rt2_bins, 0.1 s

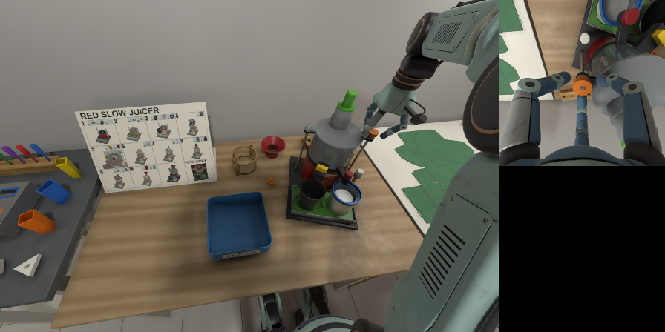R 448 -232 254, 0 0 -100, 53 85 0, 42, tips 0 -28 146, 22 22 146, -24 14 147. Base. Head -8 51. Camera 56 200 644, 62 -9 -78, -14 -99 0

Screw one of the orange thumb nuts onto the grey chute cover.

0 128 128 128 128 128 159 188 128 133 128 125 124 128 133 125 128 128 128 128 128 128
